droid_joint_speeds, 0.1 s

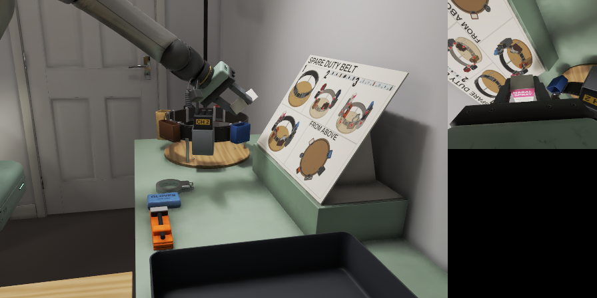R joints 31 31 45 103 -97 14 23, 718 54 232, 80 11 -59, -57 46 -68, 42. Torso joints 521. Camera 448 -888 434, 22 92 -32, 97 -23 2

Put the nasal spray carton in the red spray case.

[-0.01, 0.00, 0.00, 0.01, -0.09, 0.01, 0.16, 0.70, 0.000]
